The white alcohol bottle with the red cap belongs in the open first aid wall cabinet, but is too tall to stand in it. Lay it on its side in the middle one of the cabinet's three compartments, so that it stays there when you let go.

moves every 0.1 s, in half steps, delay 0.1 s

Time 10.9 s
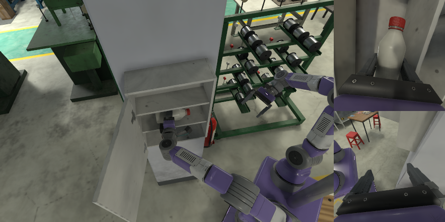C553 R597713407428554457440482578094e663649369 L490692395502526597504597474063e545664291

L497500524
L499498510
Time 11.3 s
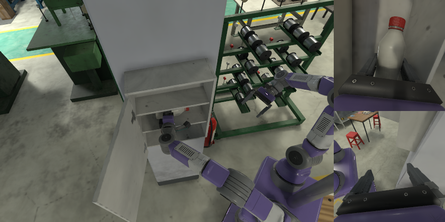C553 R597713407428554456440482578094e663649369 L489692399502525597504597475063e544666294

hold
L500500500500500500510
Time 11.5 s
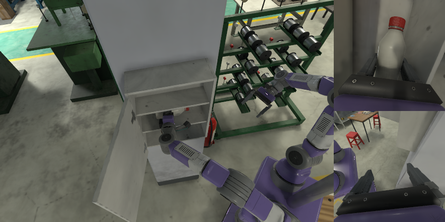C553 R597713407428554456440482578094e663649369 L489692399502525597504597475063e544666294

L500500500500500500506
hold
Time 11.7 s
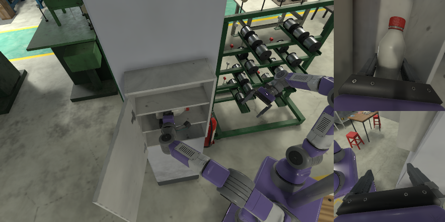C553 R597713407428554456440482578094e663649369 L489692399502525597504597475063e544666294

hold
hold
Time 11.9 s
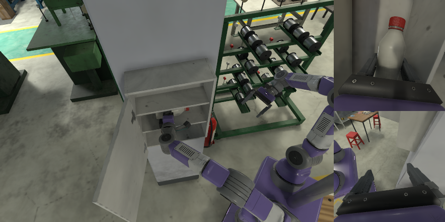C553 R597713407428554456440482578094e663649369 L489691399502525597504597475068e544665294

hold
hold
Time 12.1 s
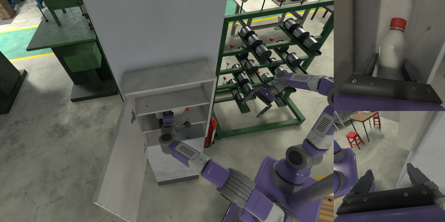C553 R597713407428554456440482578094e663649369 L489691399502525597504597475069e544666294

L501502494
L502500486
